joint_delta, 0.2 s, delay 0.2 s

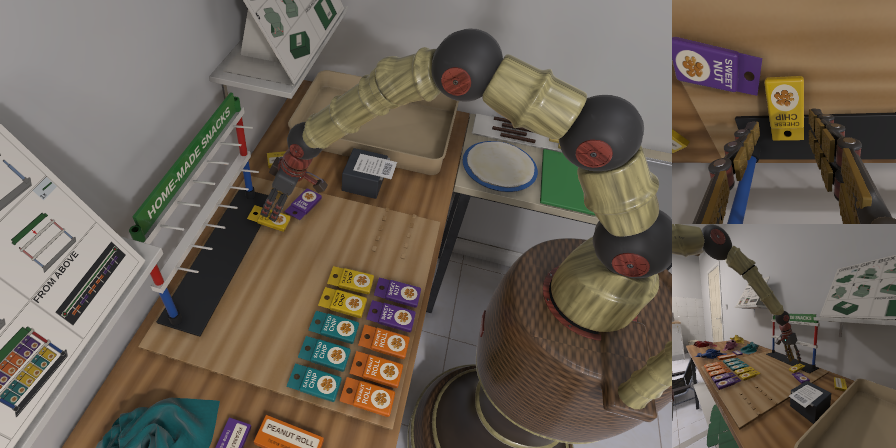R joints 12 36 31 71 0 20 -10, 782 -164 873, 36 -8 -93, 5 100 -6, 59. Torso joints 256. Base. Camera 401 651 1832, 16 -63 -76, -96 -28 2

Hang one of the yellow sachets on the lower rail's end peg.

R497555456443493630494500 B500500500
